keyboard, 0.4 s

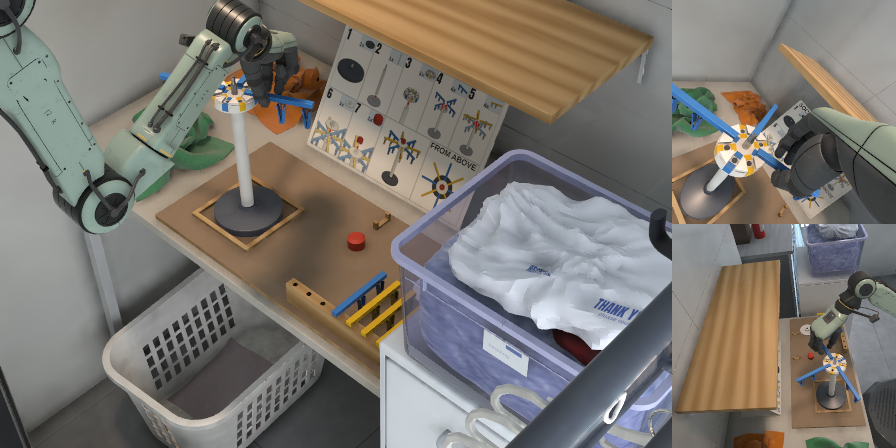R -158 1112 1560, 3 100 4, 34 -5 94, 19, tips 19 37 149, 30 75 150, 8 75 150, -13 48 80. Camera 1437, -2 68 73, 100 3 0

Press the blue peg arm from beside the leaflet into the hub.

> f3 x5 thumb 0 5 0 index 0 -5 0 middle 0 -4 0
